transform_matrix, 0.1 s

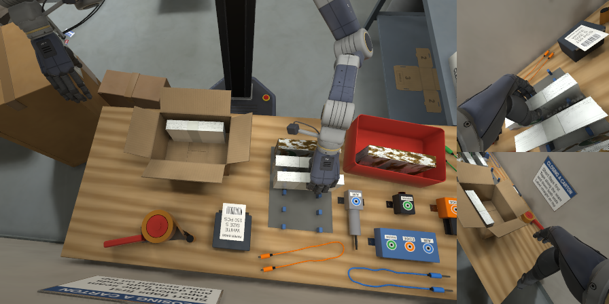R 405 -416 326, 0 0 -100, 90 43 0, 96, tips 15 -12 123, 21 106 124, 4 106 125, -13 107 122, -28 104 102. L 622 267 145, 0 0 -100, -100 3 0, 27, tips 16 -26 124, 21 -67 125, 4 -67 125, -12 -67 122, -28 -64 109. Base. Camera 811 64 926, -32 -7 -94, -6 100 -5
right matrix: -0.426 0.905 -0.003 0.405 0.905 0.426 -0.001 -0.416 0.000 -0.003 -1.000 0.326; gripper: 0.096; thumb: 0.015 -0.012 0.123; index: 0.021 0.106 0.124; middle: 0.004 0.106 0.125; ring: -0.013 0.107 0.122; little: -0.028 0.104 0.102
left matrix: -0.031 -1.000 0.002 0.622 -0.999 0.031 0.004 0.267 -0.004 -0.002 -1.000 0.145; gripper: 0.027; thumb: 0.016 -0.026 0.124; index: 0.021 -0.067 0.125; middle: 0.004 -0.067 0.125; ring: -0.012 -0.067 0.122; little: -0.028 -0.064 0.109
base: 0.000 0.000 0.000

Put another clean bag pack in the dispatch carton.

right matrix: -0.426 0.905 -0.003 0.404 0.905 0.426 -0.001 -0.416 0.000 -0.003 -1.000 0.326
left matrix: -0.031 -1.000 0.004 0.622 -1.000 0.031 0.002 0.266 -0.002 -0.004 -1.000 0.191; gripper: 0.011; thumb: 0.016 -0.040 0.120; index: 0.021 -0.058 0.123; middle: 0.004 -0.063 0.124; ring: -0.013 -0.064 0.121
